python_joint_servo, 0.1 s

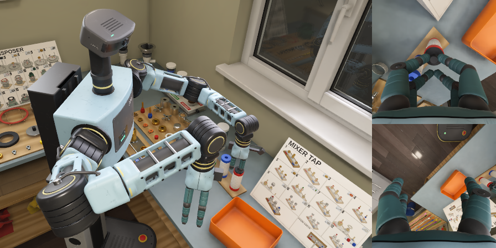R joints 147 59 -123 110 -59 99 135, 402 -268 401, 0 0 -100, 0 100 0, 112, tips 19 -66 131, 19 66 131, -19 66 131, -19 -66 131. L joints 67 29 -70 80 68 -94 132, 536 140 137, 1 0 -100, -9 -100 0, 12, tips 19 14 129, 19 -15 129, -19 -7 130, -19 7 130. Torso joints 719. Base. Camera 412 -782 1061, -9 77 -63, 98 17 8
right.servo_j([2.567, 1.037, -2.142, 1.920, -1.030, 1.720, 2.354])
right.gripper.move(0.112)
right.move_thumb(0.019, -0.066, 0.131)
right.move_index(0.019, 0.066, 0.131)
right.move_middle(-0.019, 0.066, 0.131)
right.move_ring(-0.019, -0.066, 0.131)
left.servo_j([1.163, 0.504, -1.221, 1.404, 1.188, -1.641, 2.303])
left.gripper.move(0.012)
left.move_thumb(0.019, 0.014, 0.129)
left.move_index(0.019, -0.015, 0.129)
left.move_middle(-0.019, -0.007, 0.130)
left.move_ring(-0.019, 0.007, 0.130)
torso.move(0.719)
base.move(0.000, 0.000, 0.000)

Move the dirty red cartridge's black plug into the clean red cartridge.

right.servo_j([2.569, 1.040, -2.142, 1.923, -1.030, 1.721, 2.355])
left.servo_j([1.176, 0.505, -1.213, 1.411, 1.200, -1.664, 2.306])
left.gripper.move(0.035)
left.move_thumb(0.019, 0.030, 0.130)
left.move_index(0.019, -0.031, 0.130)
left.move_middle(-0.019, -0.026, 0.130)
left.move_ring(-0.019, 0.026, 0.130)
